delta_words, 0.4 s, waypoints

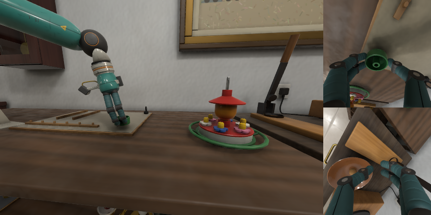R 520 -15 294, -13 92 38, -53 -39 75, 15, tips 0 -17 145, 12 16 147, -12 16 147. L -138 98 358, 26 96 7, -27 1 96, 44, tips 0 30 145, 12 -31 146, -12 -31 146. Base. Head 31 10. Camera 144, 0 17 99, 100 0 0

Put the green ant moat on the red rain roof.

R right 0 close 1t500500500i500500500m500500500 L right 133 up 94 near 7 tipaway 0 close 15t500486497i500511498m500511498 B500500500 E499500
